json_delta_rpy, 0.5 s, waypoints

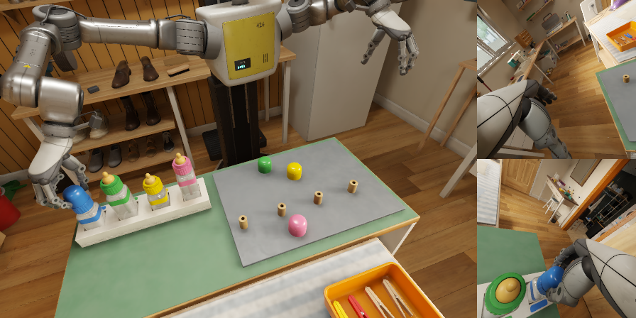R 486 -685 991, 0 0 -100, 63 -78 0, 38, tips 14 24 134, 26 78 135, 6 79 135, -11 45 61. L 530 241 1096, 0 0 -100, -96 -29 0, 104, tips 9 10 133, 25 -112 135, 7 -113 135, -11 -113 131. Base. Camera 1024 -445 1413, -70 26 -66, 42 90 -9

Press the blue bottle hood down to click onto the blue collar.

{"right": {"position": {"x": 0.2, "y": 0.4, "z": -5.8}, "grip": 0.23, "thumb": {"thumb_x": 0.0, "thumb_y": 2.9, "thumb_z": 0.1}, "index": {"index_x": 0.0, "index_y": -1.1, "index_z": 0.0}, "middle": {"middle_x": 0.0, "middle_y": -1.1, "middle_z": 0.0}, "ring": {"ring_x": 0.0, "ring_y": 0.7, "ring_z": -0.9}}, "left": {"position": {"x": 0.0, "y": -0.1, "z": 0.0}, "rotation": {"roll": -0.1, "pitch": 0.0, "yaw": 0.0}}, "base": {"forward": 0.0, "left": 0.1, "turn_left": 0.0}}
